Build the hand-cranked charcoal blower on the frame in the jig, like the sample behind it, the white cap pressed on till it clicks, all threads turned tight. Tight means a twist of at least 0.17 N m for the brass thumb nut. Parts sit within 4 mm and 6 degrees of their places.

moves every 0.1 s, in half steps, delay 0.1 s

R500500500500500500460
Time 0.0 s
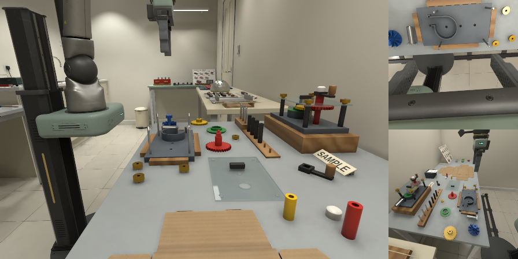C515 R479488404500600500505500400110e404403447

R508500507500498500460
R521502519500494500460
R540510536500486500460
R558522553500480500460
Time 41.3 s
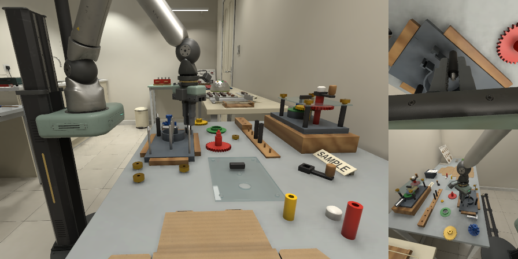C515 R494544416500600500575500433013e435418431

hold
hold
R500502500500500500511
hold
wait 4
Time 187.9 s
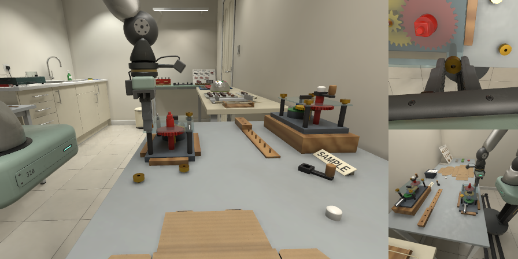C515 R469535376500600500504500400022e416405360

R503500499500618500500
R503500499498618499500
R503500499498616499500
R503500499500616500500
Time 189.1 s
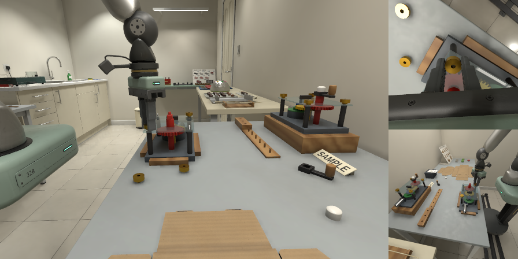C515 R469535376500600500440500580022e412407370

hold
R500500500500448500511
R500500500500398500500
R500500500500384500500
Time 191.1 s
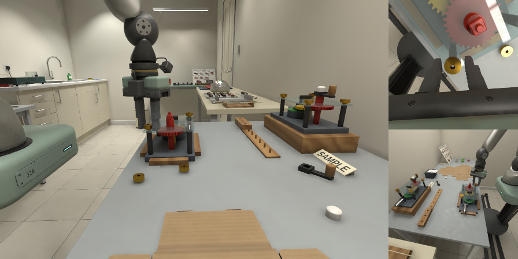C515 R469535376500600500594500466033e417405356

R500500500500384500500
R500500500500384500500
R500500500500382500500e501500494
R500500500500384500500
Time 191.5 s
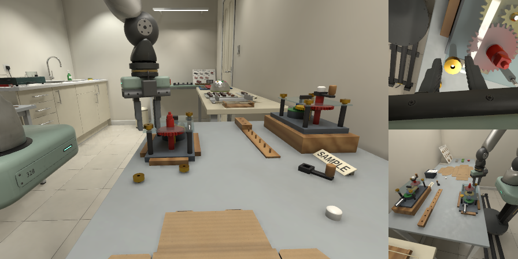C515 R469535376500600500585500553033e418406353

R500500500500400500483
R500500500500482500500
R500502500500570500500
R500502500501610498500
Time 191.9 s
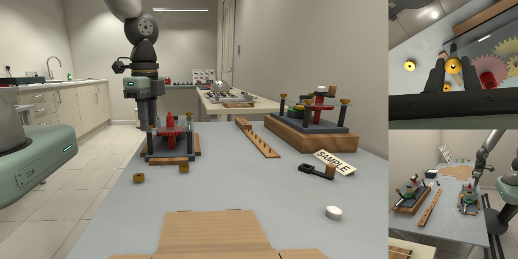C515 R469535376500600499543501590024e419406352

R500502500501618498500
R500502500500618500490
R502502501500618500500
R502502501500618500500
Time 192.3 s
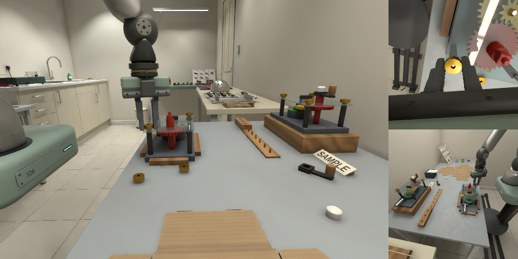C515 R469535376500600500597500526024e418405354

R502502501500616500500
R502502501500616500500
R502502501500618500500
R502502501500618500500
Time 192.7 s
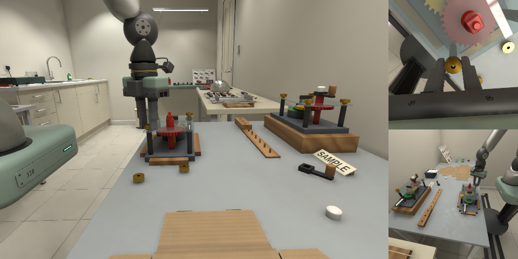C515 R469535376500600500581500441024e417405357

R502502501500618500500
R502502501500618500500
R502502501500618500500
R502502501500616500500e494502522
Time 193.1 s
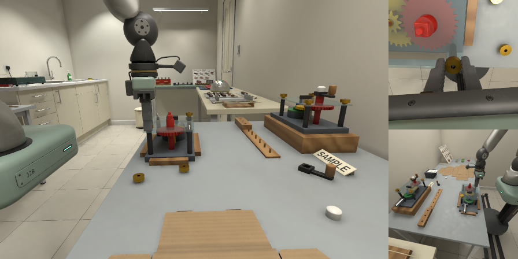C515 R469535376500600500503500400024e416406359

R502502501500618500500
R502502501500618500500
R502502501500618500500
R502502501500616500500
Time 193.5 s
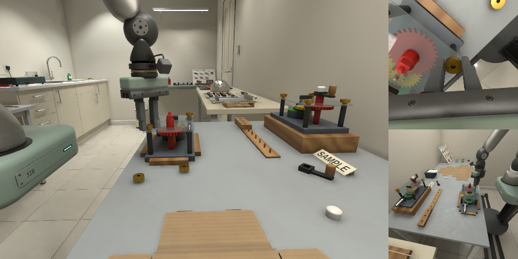C515 R469536376500600500424500435024e415406363

R500502500500616500500
R500502500500618500500
R500502500500618500500
R500502500500618500500
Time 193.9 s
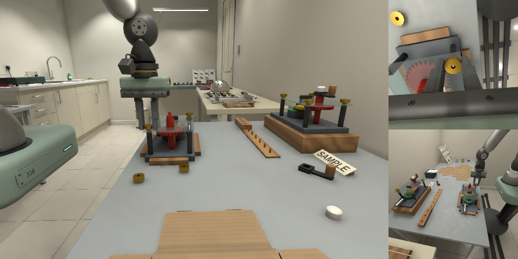C515 R469536376500600500402500519024e413406366

R500502500499608502500
R500502500499566502500
R500502500500524500500
hold
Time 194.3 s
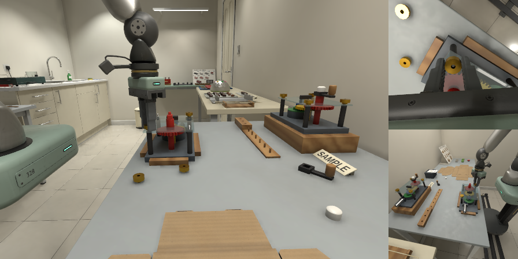C515 R469536376500600500440500580024e412407370

hold
R500502500500448500510
R500502500500398500509
R500500500500384500500
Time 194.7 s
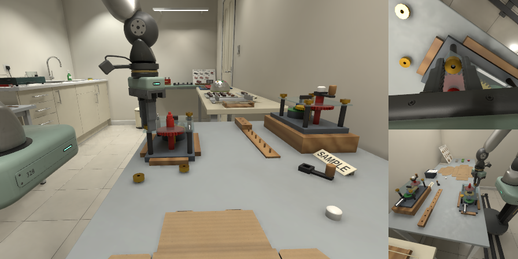C515 R469536376500600500430500571034e412407369

R500500500500384500500
R500500500500382500500
R500500500500382500500
R500500500502384501500
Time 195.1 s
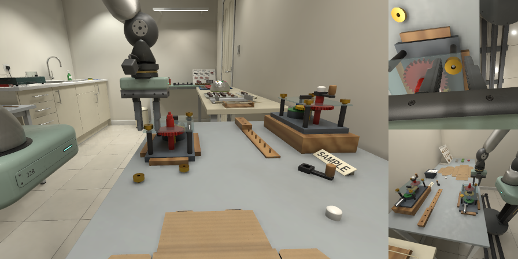C515 R469536376500600500401500489033e414406365

R500500500502384501500
R500500500500382500500
R500500500500384500500
R500500500500384500500
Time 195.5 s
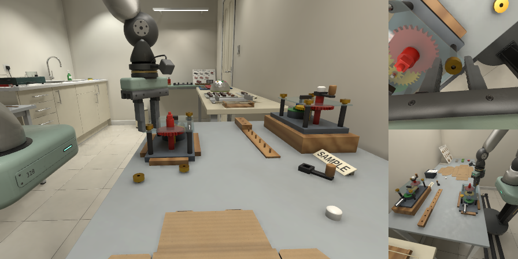C515 R469536376500600500447500415033e415406361

R500500500500384500500
R500500500500384500500
R501500498500384500500
R500500500500382500500
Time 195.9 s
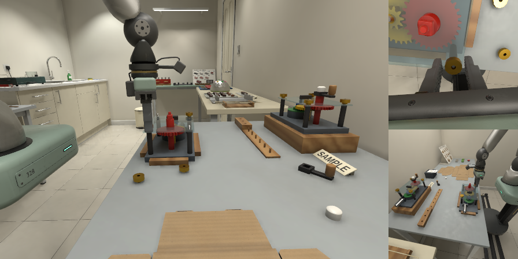C515 R469536376500600500532500405033e417406358

R500500500500382500500
R500500500500384500500e502500497
R500500500500384500500
R499500502500384500500
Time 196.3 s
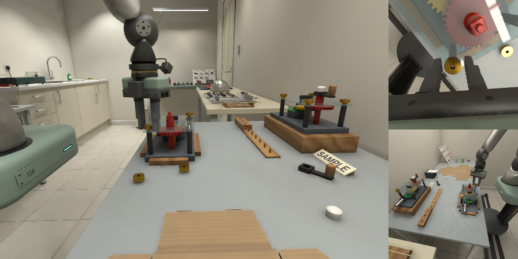C515 R469536376500600500594500466033e417406356

R500500500500384500500
R500500500500382500500
R500500500500382500500
R500500500500384500500
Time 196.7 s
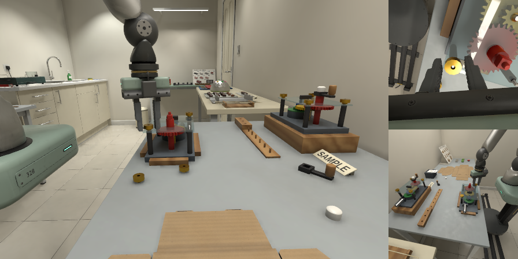C515 R469536376500600500585500553033e418406354

R500500500500400500484
R500500500500482500500
R500500500500570500500
R500500500500610500500
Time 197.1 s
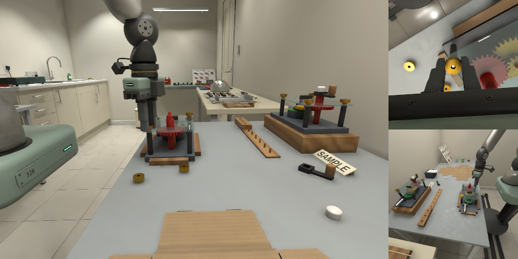C515 R469536376500600500543500590023e419406352

R500500500500618500500
R500500500500618500493
R502500501500618500504
R502500501500616500500
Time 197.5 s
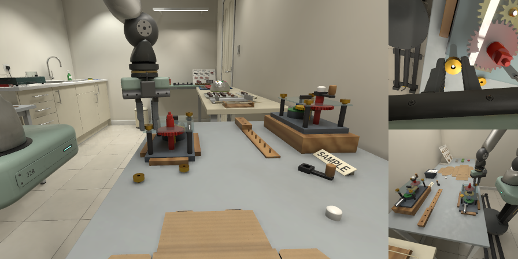C515 R469536376500600500597500525022e418406354

R502500501500616500500
R502500501500618500500
R502500501500618500500
R502500501500616500500
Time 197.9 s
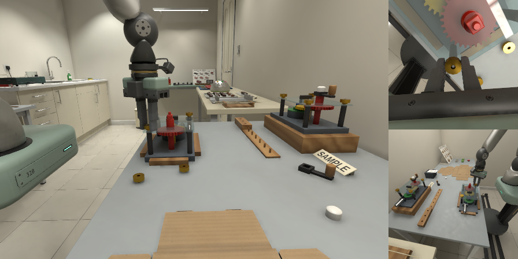C515 R469536376500600500580500440022e417406357

R502500501500616500500
R502500501500616500500
R502500501500618500500
R502500501500618500500e493502521
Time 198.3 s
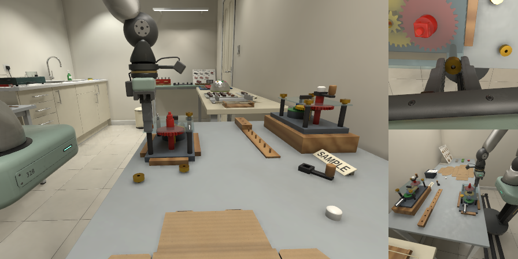C515 R469536376500600500504500400022e416406359

R502500501500616500500
R502500501500616500500
R500500500500618500500
R500500500500618500500
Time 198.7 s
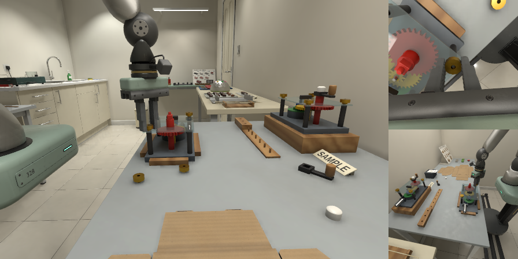C515 R469536376500600500424500435022e415406363

R500500500500618500500
R500500500500616500500
R500500500500616500500
R500500500500618500500
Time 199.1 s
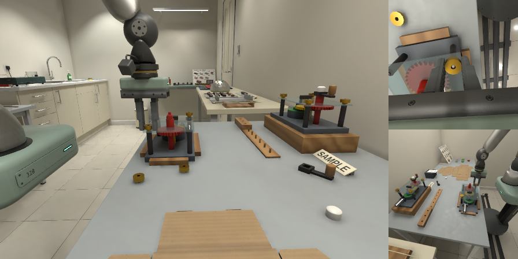C515 R469536376500600500402500518022e414406366

R500500500500612500500
R500502500500570500490
R500502500500524500490
hold
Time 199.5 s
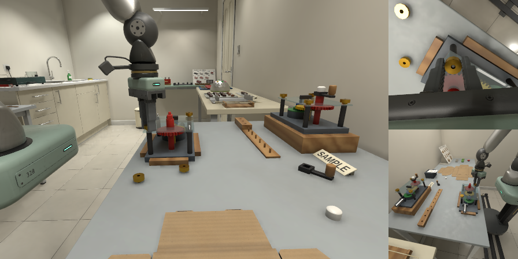C515 R469536376500600500440500580024e412407370

hold
hold
hold
R500502500500450500510
R500502500500400500500
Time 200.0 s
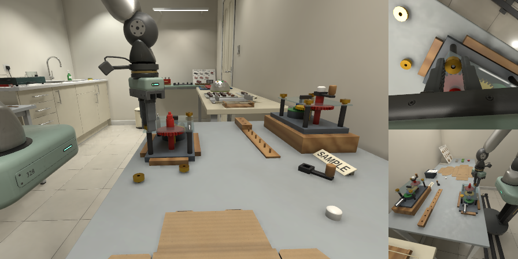C515 R469536376500600500441500581023e412407370

R501502498500384500500
R502502501500382500500
R501500503500382500500
R501500503500382500500
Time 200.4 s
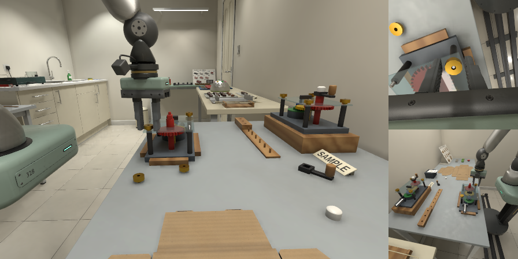C515 R469536376500600500401500512033e414406366

R500502500500382500500
R498500499500384500500
R501500498500384500500
R500500500499382502500
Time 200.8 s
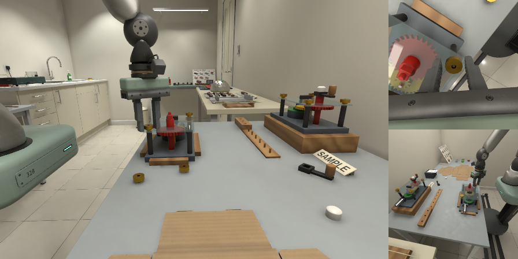C515 R469536376500600500429500430033e415406362

R500500500500382500500
R500502500500384500500
R500502500500384500500
R498500499499384502500
